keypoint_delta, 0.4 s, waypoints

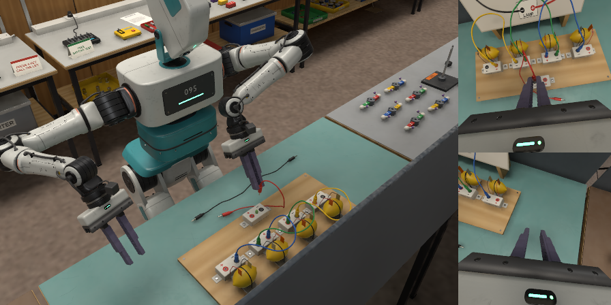R -269 881 675, 43 83 -36, -63 -1 -77, 30. L 69 891 947, 31 88 -37, -78 1 -63, 10. Base. Camera 1035, -1 63 78, 100 2 0

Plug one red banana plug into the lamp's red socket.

R500501500500499500500499500 L462559479533485495514486486 B500500500
